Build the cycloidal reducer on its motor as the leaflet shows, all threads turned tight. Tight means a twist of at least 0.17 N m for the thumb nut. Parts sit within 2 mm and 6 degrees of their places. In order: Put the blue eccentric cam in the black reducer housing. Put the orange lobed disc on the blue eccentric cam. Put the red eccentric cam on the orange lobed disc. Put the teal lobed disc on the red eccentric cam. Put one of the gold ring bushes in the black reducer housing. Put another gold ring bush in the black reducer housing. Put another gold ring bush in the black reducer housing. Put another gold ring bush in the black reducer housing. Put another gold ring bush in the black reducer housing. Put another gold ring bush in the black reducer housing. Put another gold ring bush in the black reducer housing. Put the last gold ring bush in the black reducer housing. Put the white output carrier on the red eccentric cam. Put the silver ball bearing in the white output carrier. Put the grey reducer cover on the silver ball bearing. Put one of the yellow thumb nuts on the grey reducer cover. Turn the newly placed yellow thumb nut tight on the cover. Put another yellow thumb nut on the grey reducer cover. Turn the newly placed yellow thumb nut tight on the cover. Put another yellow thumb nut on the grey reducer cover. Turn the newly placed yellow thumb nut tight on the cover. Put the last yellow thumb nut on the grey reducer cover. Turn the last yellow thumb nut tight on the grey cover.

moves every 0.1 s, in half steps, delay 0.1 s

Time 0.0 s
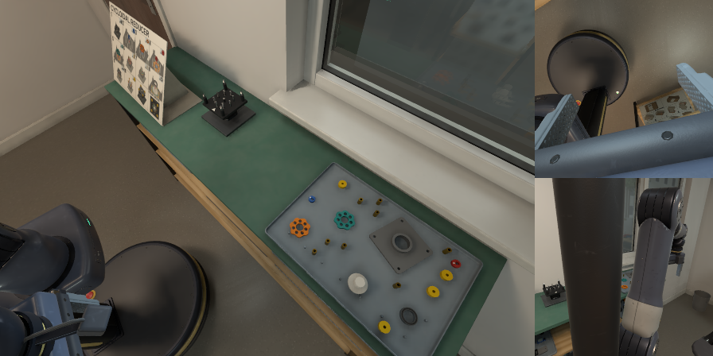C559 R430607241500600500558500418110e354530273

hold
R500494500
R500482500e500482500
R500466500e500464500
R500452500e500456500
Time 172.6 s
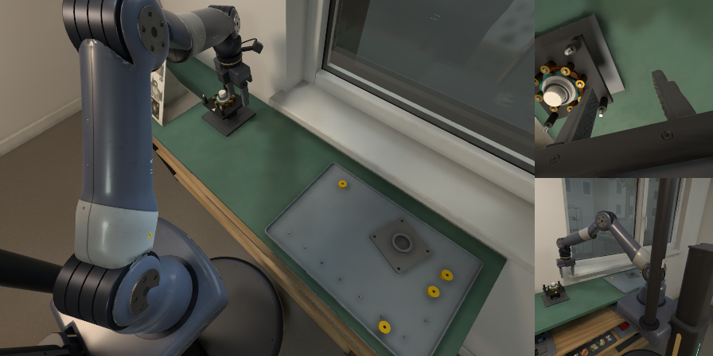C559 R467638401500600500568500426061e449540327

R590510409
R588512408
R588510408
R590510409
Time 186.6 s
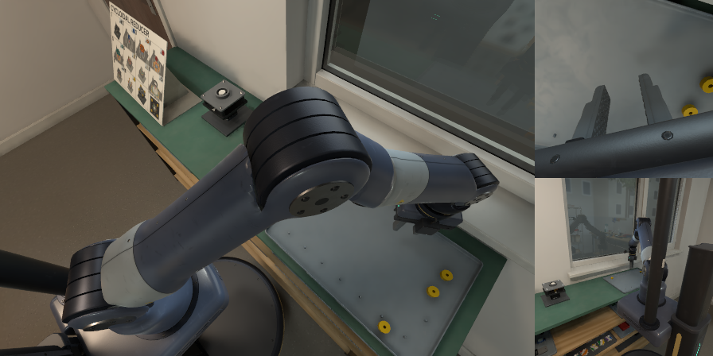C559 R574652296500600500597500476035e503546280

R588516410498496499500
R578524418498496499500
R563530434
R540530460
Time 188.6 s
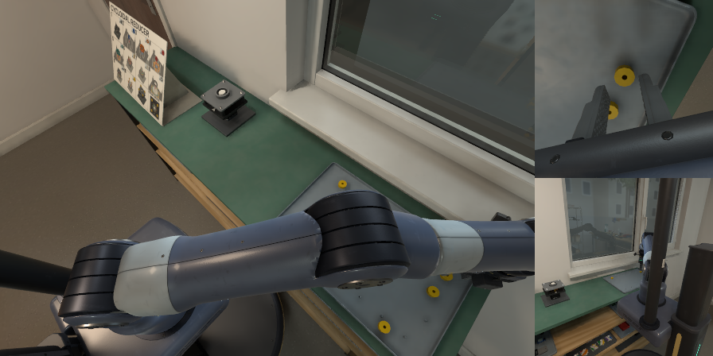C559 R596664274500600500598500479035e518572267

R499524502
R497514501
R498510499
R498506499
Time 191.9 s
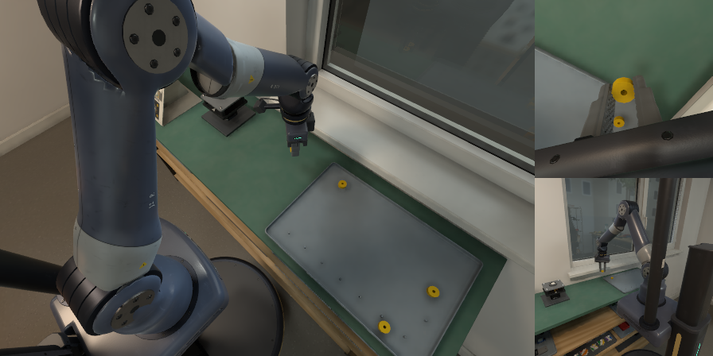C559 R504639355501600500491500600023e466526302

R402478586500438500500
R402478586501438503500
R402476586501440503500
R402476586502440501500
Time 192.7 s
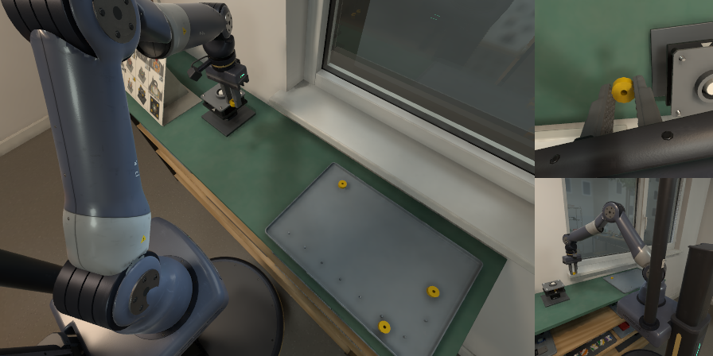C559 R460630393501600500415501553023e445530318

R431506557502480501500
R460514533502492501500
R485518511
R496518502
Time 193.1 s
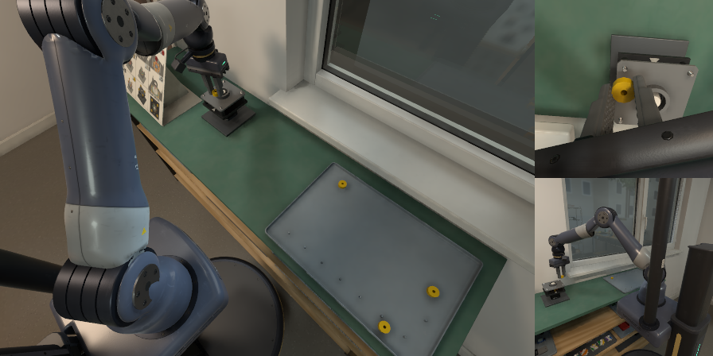C559 R448632404501600500408500540023e439537327

R501512498
R501504498
hold
hold
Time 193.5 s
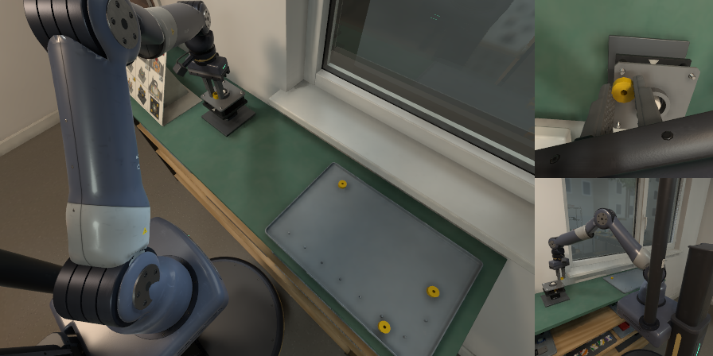C559 R448634404500600500408500540023e439538328

hold
hold
R501498496
R502498494
R503498495
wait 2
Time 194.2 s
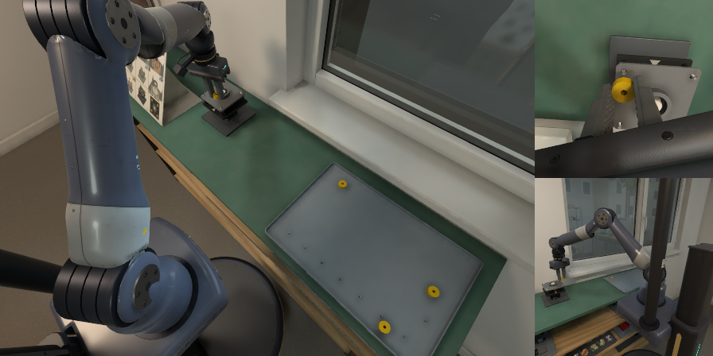C559 R448634404500600500408500540023e439538328

hold
R499524497
R499548497
R501542498
R501520498
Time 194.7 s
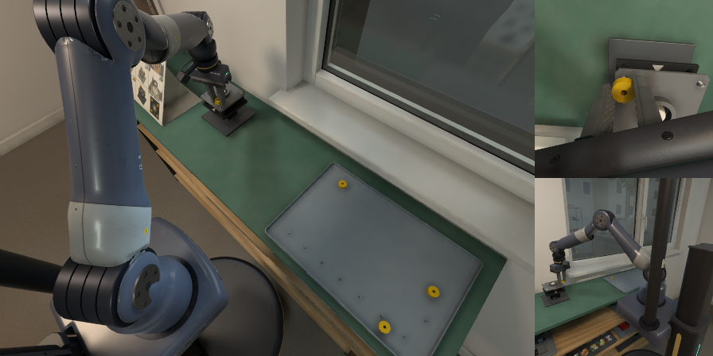C559 R448641404500600500408500540023e439540329

R499512497
R499512497
R499510497
R499506497
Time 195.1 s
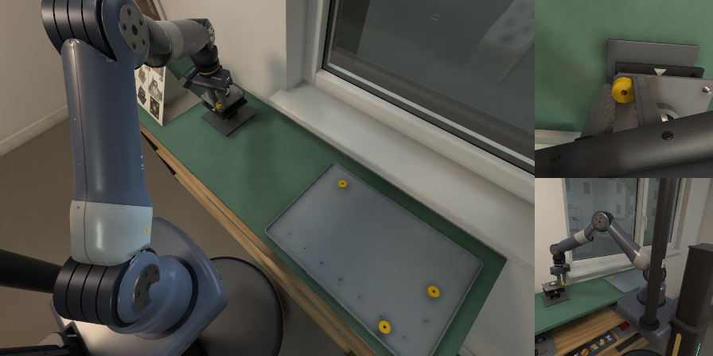C559 R448644404500600500408500540022e439542331

R499502497
hold
hold
R499502497500548500500
R499502497500596500500
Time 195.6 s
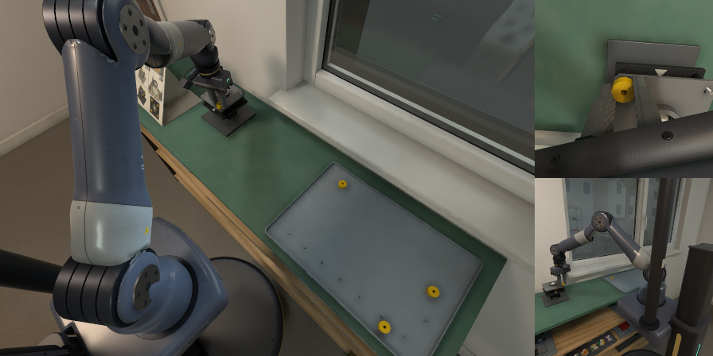C559 R448645404500600500410500544022e440542331

R499502497500616500500
R499502497500618500500
R499502497500618500500
R499502497502618501500
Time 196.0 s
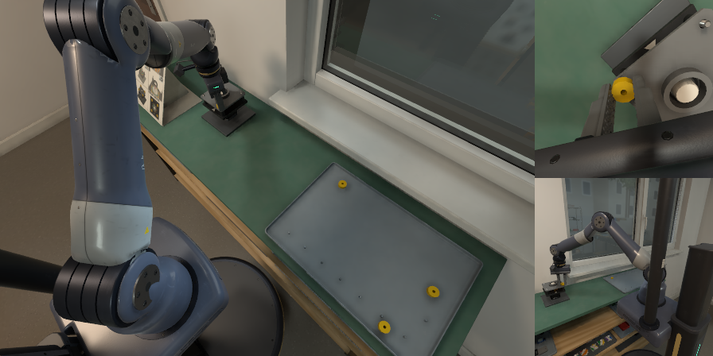C559 R448645404500600500474500597022e440542331

R498502499502618501500
R498502499500618500500
R498502499500618500500
R498502499502616501500
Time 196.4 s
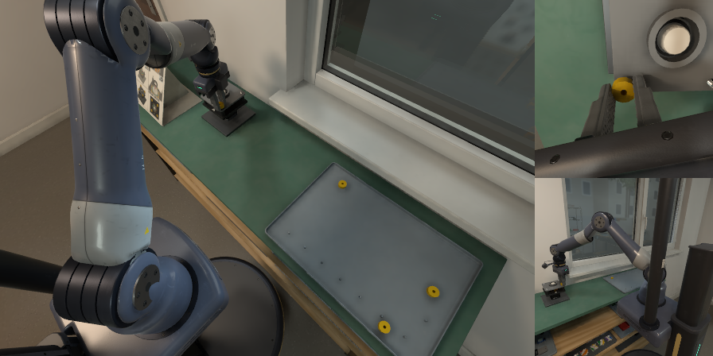C559 R448645404500600500558500581022e440542331

R500502500502618501500
R500502500500618500500
R500502500501618498500
R500502500503620499500
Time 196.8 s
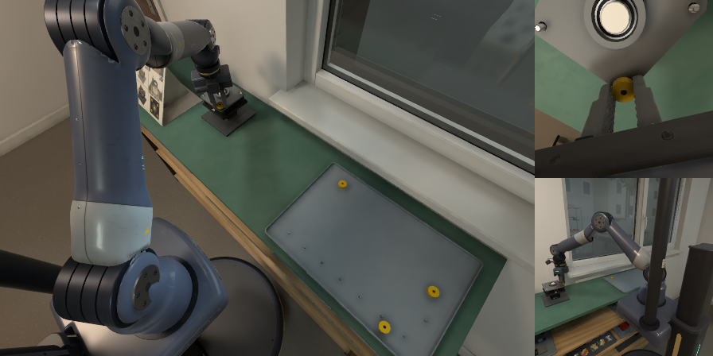C559 R448645404500600499600500508022e440542331

R500502500503618499500
R500502500501618498500
R500502500500618500500
R500502500503618499500
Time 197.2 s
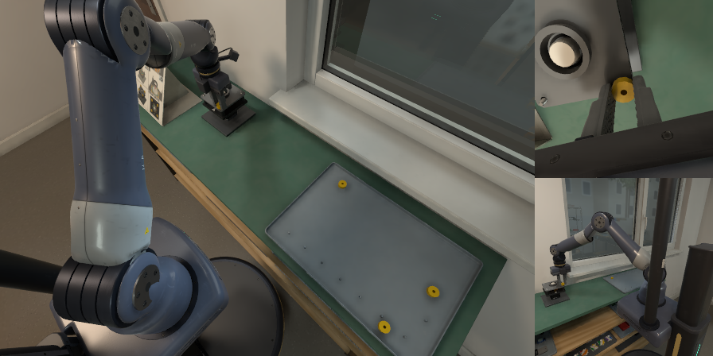C559 R448645404500600499569500428022e440542331

R501502498501618498500
R501502498500618500500
R501502498502620501500
R501502498501618498500
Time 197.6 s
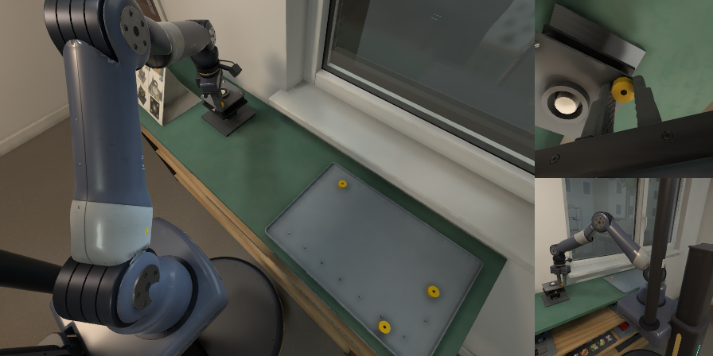C559 R448645404500600500488500401022e440542331

R501502498501616498500
R501502498503618499500
R501502498500618500500
R501502498500610500510
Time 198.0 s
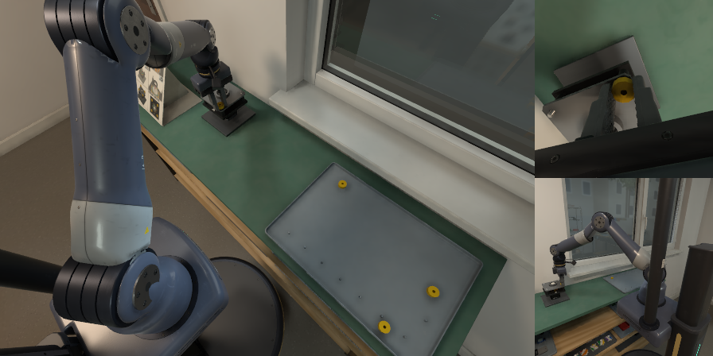C559 R448645404500600500416500445022e440542331

R501500498501568498508
R501500498501514498500
R499498497500454500500
R499496497500408500500
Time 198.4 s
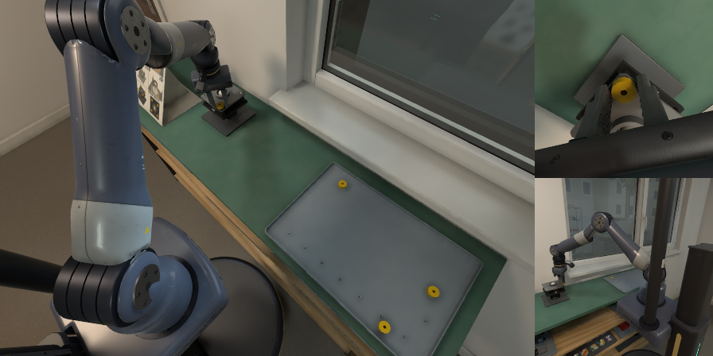C559 R448645404500600500403500476030e440542331

R501498498500390500500
R501498498500386500500
R499498497500384500500
R499498497500384500500
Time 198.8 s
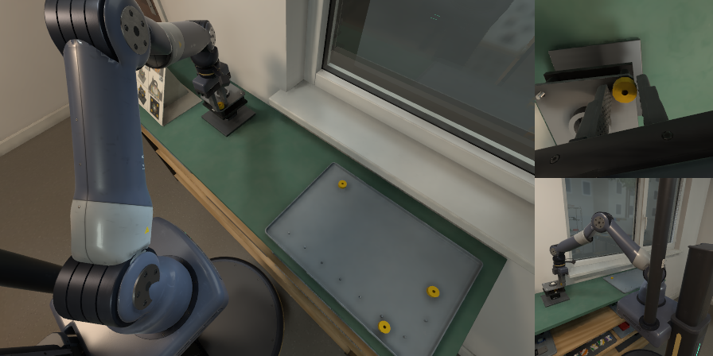C559 R448645404501600500452500412030e440542331

R499498497499384502500
R501498498499384502500
R501498498500384500500
R499498497500384500500
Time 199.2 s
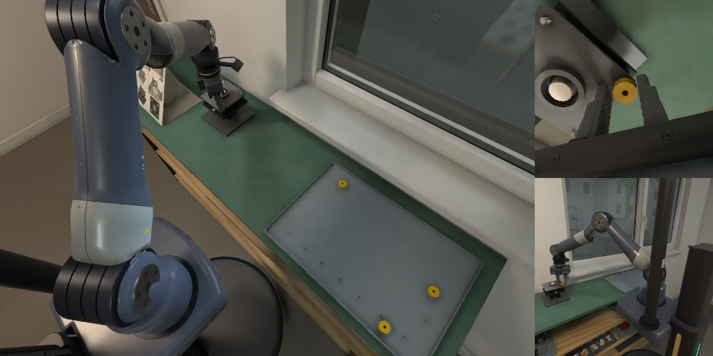C559 R448645404500600500537500407030e440542331

R499498497500382500500
R499498497500382500500
R501498496500384500500
R499498497500386500500
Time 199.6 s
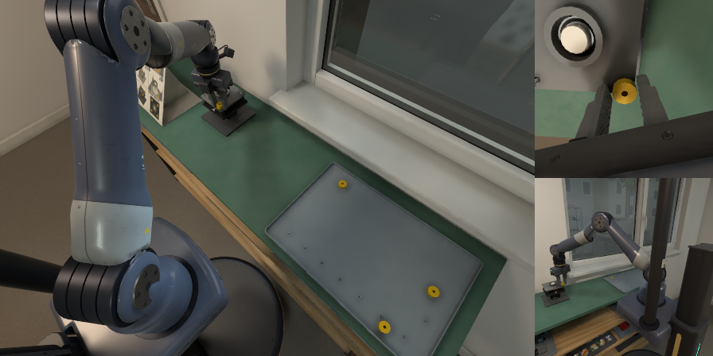C559 R448645404500600500595500469030e440542331

R499498497500382500500
R499498497500382500500
R499498497500384500500
R501498498500384500500
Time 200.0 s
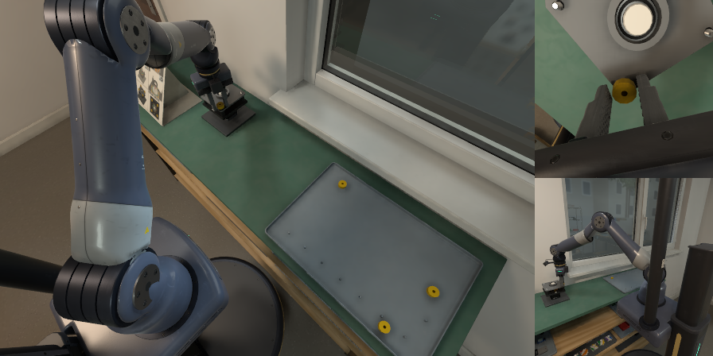C559 R448645404500600500584500554030e440542331

R501498498500384500500
R501498496500384500500
R501498496500384500500
R501498498500384500500
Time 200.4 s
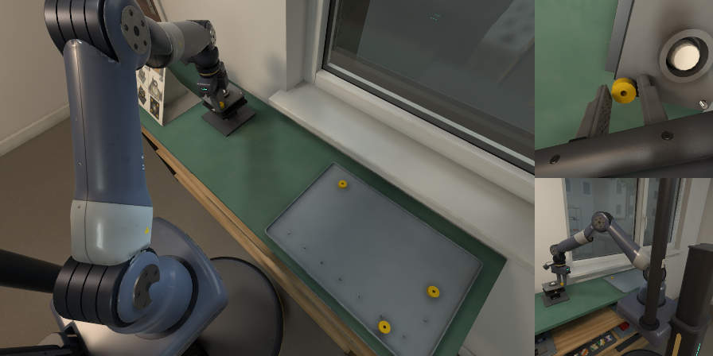C559 R448645404500600500513500599030e440542331

R501498498500384500500
R499498497500382500500
R499498497500382500500
R499498497500392500500
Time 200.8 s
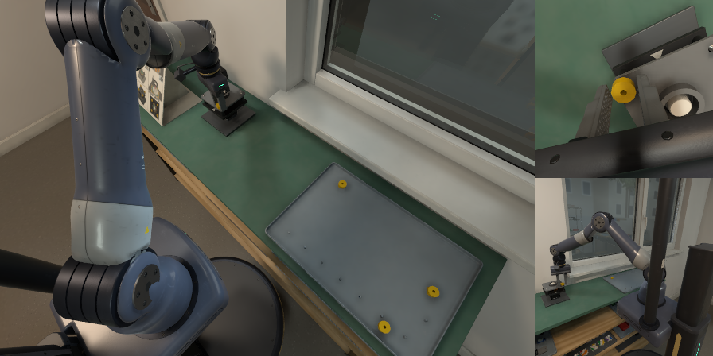C559 R448645404500600499432500573030e440542331

R501500498500432500500
hold
R499498497
hold
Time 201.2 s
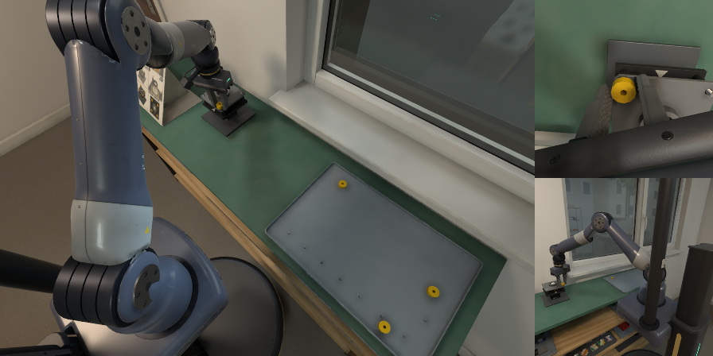C559 R448645404500600499408500540030e440542331

hold
hold
R499498497503548499489
R499498497503596499500
R499498497500614500500
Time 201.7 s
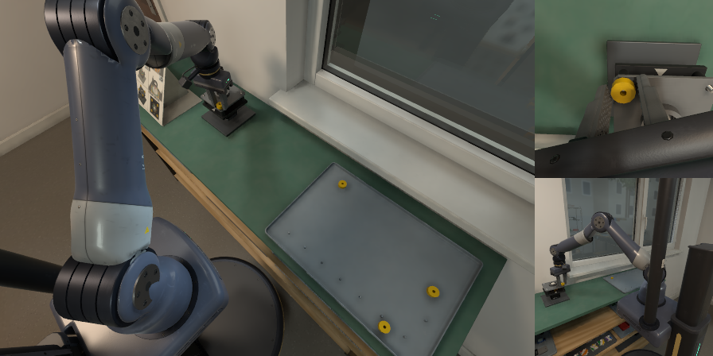C559 R448645404500600500415500553029e440542331

R499498497500616500500
R501498498500618500500
R501498498500618500495
R501498498502616501500
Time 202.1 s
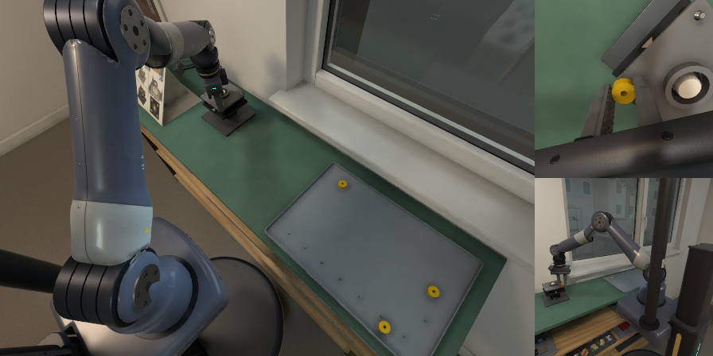C559 R448645404500600500485500599023e440542331

R499498497503616499500
R499498497500616500500
R499498497500616500500
R499498497500618500500
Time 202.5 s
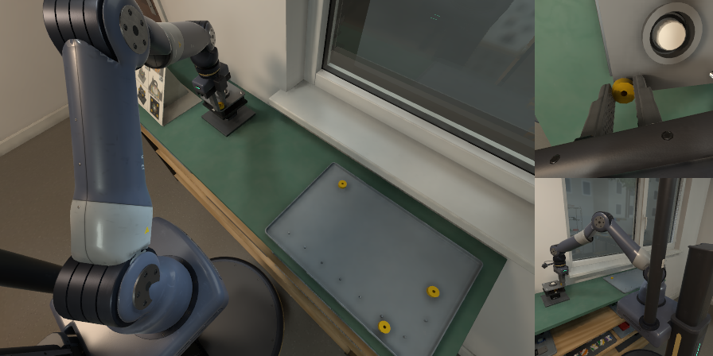C559 R448645404500600500567500574023e440542331

R499498497500618500500
R499498497500616500500
R499498497500616500500
R499498497500616500500
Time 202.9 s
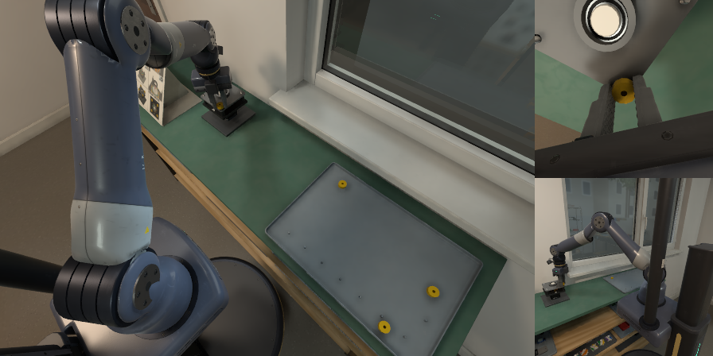C559 R448645404500600500600500496023e440542331

R499498497501616498500
R499498497501616498500
R499498497502616501500
R499498497502618501500
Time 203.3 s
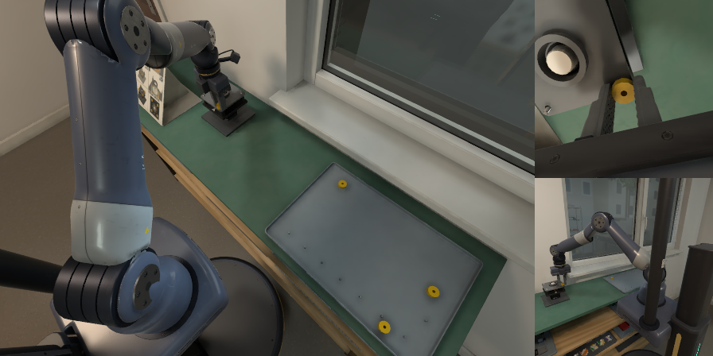C559 R448645404501600500561499420023e440542331

R499498497500618500500
R499498497500616500500
R499498497503616499500
R499498497503618499500
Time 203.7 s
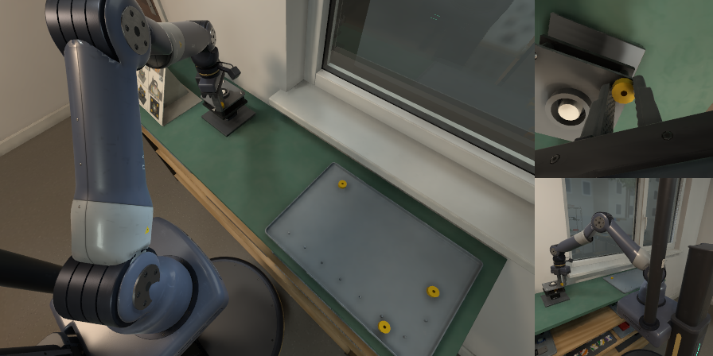C559 R448645404500600499477499403023e440542331

R499498497500618500500
R499498497500616500500
R499498497501608498510
R499498497501566498507
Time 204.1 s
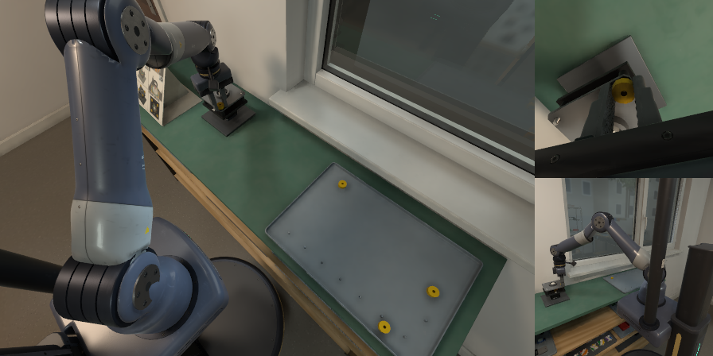C559 R448645404500600500410500455023e440542331

R499498497500514500500
R501498498500454500500
R501498498500408500500
R499498497500388500500
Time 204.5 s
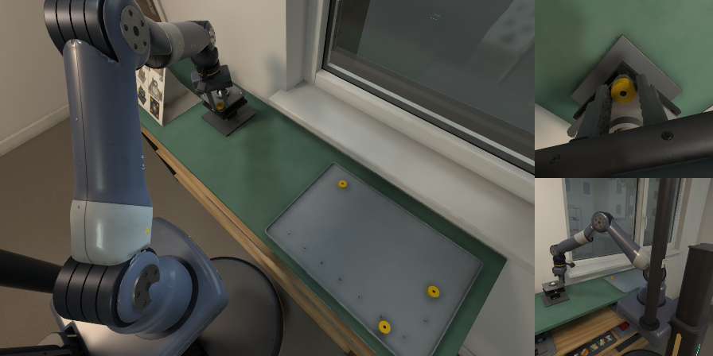C559 R448645404500600500405500468030e440542331

R499498497500384500500
R501498498500382500500
R501498498500384500500
R501498498500384500500
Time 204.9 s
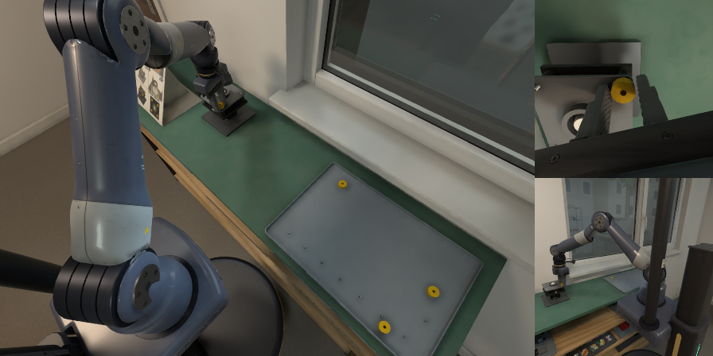C559 R448645404500600500462500408030e439542331

R499498497500382500500
R499498497500384500500
R499498497500384500500
R501498498500384500500
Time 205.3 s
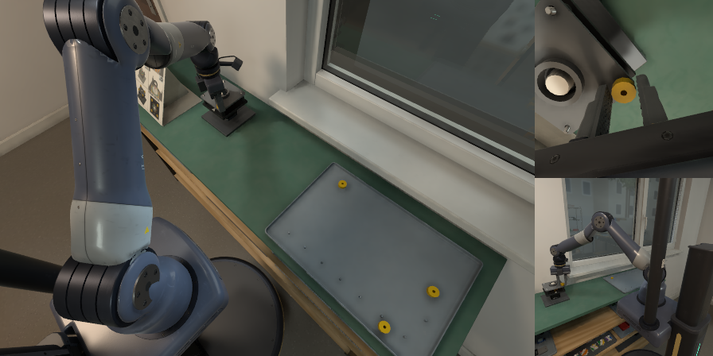C559 R448645404500600500547500412030e440542331

R501498498498384499500
R499498497498382499500
R499498497500382500500
R499498497499382502500
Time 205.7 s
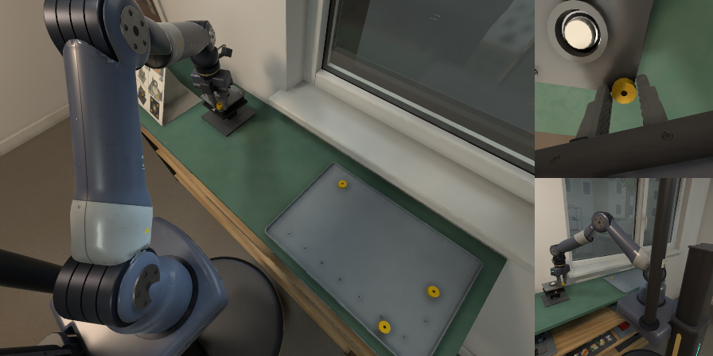C559 R448645404500600500598500479030e439542331

R499498497500384500500
R499498497500386500500
R499498497500384500500
R501498498500384500500
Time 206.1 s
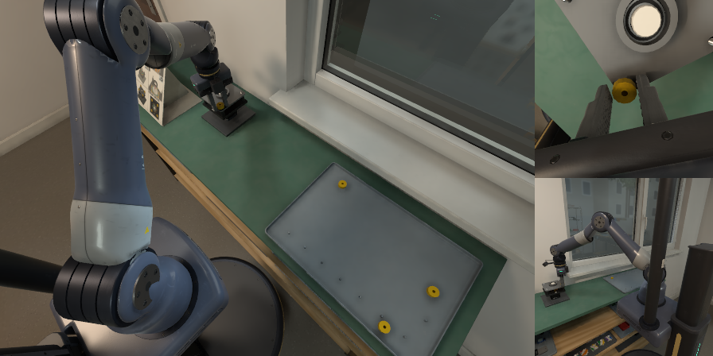C559 R448645404500600500578500562030e440542331

R502498497500384500500
R501498496500382500500
R499498497500382500500
R499498497500384500500
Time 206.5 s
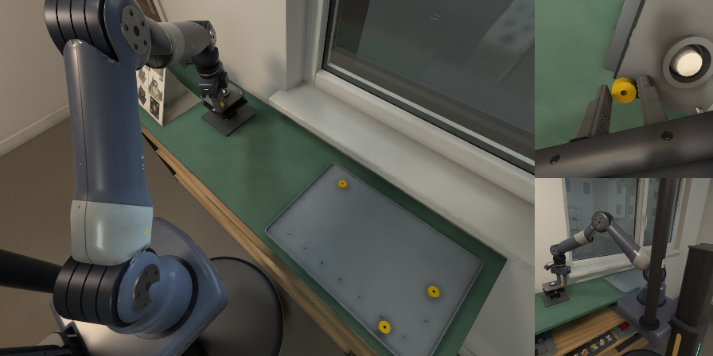C559 R448645404500600500502500600030e440542331

R499498497500384500500
R499498497500384500500
R501498498500392500500
R501498498500432500500
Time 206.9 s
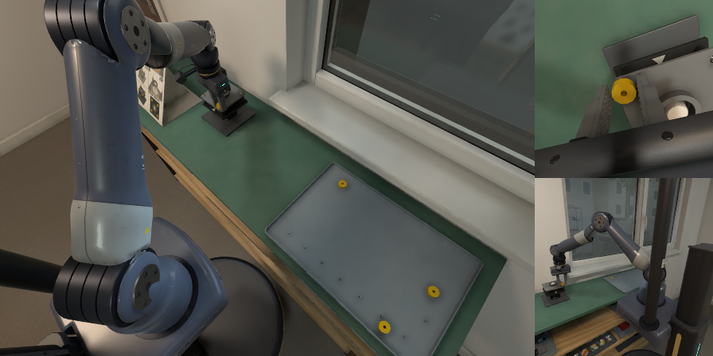C559 R448645404500600500424500565030e440542331

hold
hold
hold
R499500497500548500489
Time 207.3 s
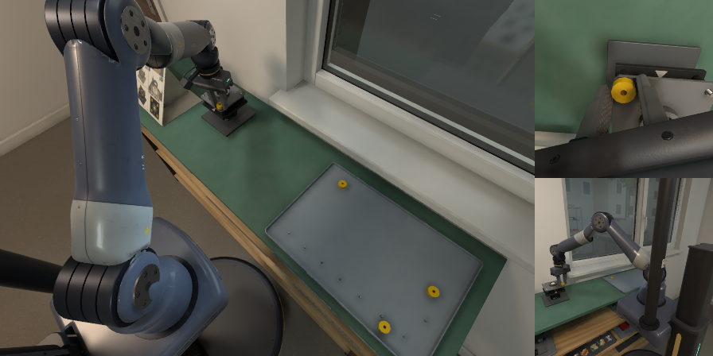C559 R448645404500600500408500540030e440542331

R499500497501598498500
R499498497503616499500
R499496497502618501500
R501498498500616500500
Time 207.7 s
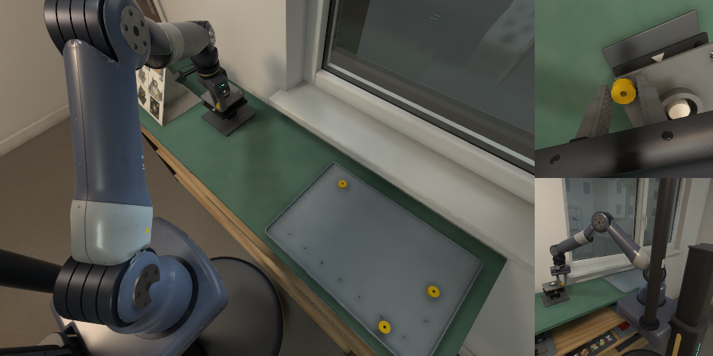C559 R448645404500600500445500583030e439542331

R501498498500616500500
R501498498500618500500
R501498498500616500500
R502498497501618498500
